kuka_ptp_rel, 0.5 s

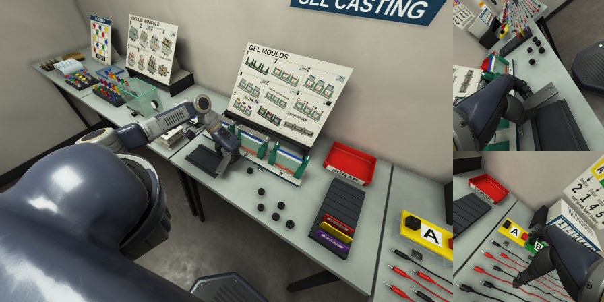R joints 80 66 -63 111 62 -87 17, 452 -359 203, 0 0 -100, 100 0 0, 96, tips 15 -12 123, 21 106 124, 4 106 125, -13 107 122, -28 104 102. L joints 72 69 -88 78 105 -78 -78, 452 318 56, 0 1 -100, -18 98 1, 24, tips 15 -28 124, 23 -67 125, 6 -66 126, -10 -41 57, -21 -40 52. Torso joints 558. Base. Head 37 49. Camera 95 48 617, 52 40 -75, 60 -80 0

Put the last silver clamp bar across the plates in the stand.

R: PTP_REL {A1 0.03, A2 -0.10, A3 -0.09, A4 0.01, A5 -0.09, A6 0.07, A7 -0.03}
L: PTP_REL {A1 -6.02, A2 8.05, A3 -1.07, A4 16.35, A5 -16.63, A6 19.29, A7 56.43}
L: GRIP(9.0)
L: SET_ring({ring_x -0.5, ring_y -1.9, ring_z -1.9})
L: SET_little({little_x -0.5, little_y -1.3, little_z -1.2})
